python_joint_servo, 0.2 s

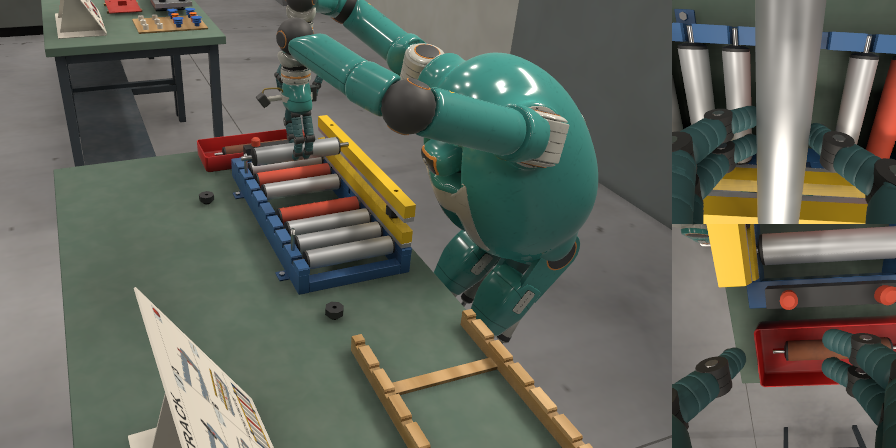R joints 114 102 -59 121 117 -103 52, 383 -322 209, -1 0 -100, 100 -1 -1, 55, tips 0 -36 145, 12 35 146, -12 36 147. L joints 132 38 -74 80 -72 100 -17, 499 -15 203, -1 2 -100, -1 -100 -2, 31, tips 0 24 145, 12 -24 146, -12 -24 146. Torso joints 386. Base. Camera 927 1214 796, -34 -79 -51, -93 37 3
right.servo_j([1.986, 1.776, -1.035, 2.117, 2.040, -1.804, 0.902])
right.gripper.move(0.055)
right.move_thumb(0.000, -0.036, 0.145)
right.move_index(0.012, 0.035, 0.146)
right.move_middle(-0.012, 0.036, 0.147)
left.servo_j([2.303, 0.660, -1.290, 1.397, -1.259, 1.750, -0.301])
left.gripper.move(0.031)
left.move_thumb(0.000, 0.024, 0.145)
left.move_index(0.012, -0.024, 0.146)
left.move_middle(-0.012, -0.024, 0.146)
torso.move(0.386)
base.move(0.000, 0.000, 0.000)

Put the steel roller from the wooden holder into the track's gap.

right.servo_j([1.984, 1.774, -1.036, 2.120, 2.040, -1.802, 0.905])
right.gripper.move(0.056)
right.move_index(0.012, 0.037, 0.146)
left.servo_j([2.326, 0.546, -1.299, 1.276, -1.270, 1.738, -0.314])
left.gripper.move(0.016)
left.move_thumb(0.000, -0.006, 0.130)
left.move_index(0.012, 0.001, 0.137)
left.move_middle(-0.012, 0.001, 0.137)
